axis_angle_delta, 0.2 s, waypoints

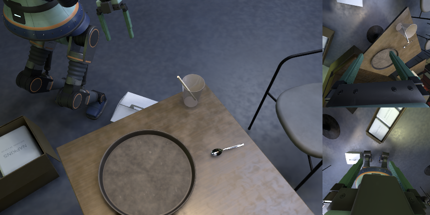R 347 19 329, 0 0 -100, 0 -100 0, 80. L 185 569 290, 22 34 -92, -27 92 28, 80. Camera 918 1085 1082, -53 -25 -81, -43 90 0

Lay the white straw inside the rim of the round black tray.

right position: 0.0 0.0 0.0
left position: -3.7 13.7 -3.0; rotation: 0.71 -0.52 0.49 17.6
